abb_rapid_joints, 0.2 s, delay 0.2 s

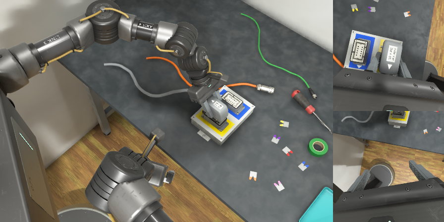R joints 114 29 -73 141 -78 13 -16, 385 -90 327, 24 35 -91, 75 -66 -6, 110. L joints 87 20 -95 64 -55 11 -111, 688 103 106, 19 -46 -87, -92 -38 0, 43. Torso joints 722. Camera 314 -449 1183, 18 49 -86, 92 -40 -4
T_ROB_R: MoveAbsJ [114.4,28.8,-73.0,141.4,-77.8,13.3,-16.5], vmax, fine, tool0;
T_ROB_R: g_MoveTo 110.0;
T_ROB_L: MoveAbsJ [86.7,20.2,-94.9,64.4,-55.4,11.0,-110.7], vmax, fine, tool0;
T_ROB_L: g_MoveTo 42.5;
Set_torso [722.5];

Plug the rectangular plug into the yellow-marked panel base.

T_ROB_R: MoveAbsJ [114.4,28.7,-73.0,141.5,-77.8,13.3,-16.4], vmax, fine, tool0;
T_ROB_L: MoveAbsJ [86.5,20.2,-95.0,64.2,-55.3,11.2,-110.9], vmax, fine, tool0;
T_ROB_L: g_MoveTo 28.0;
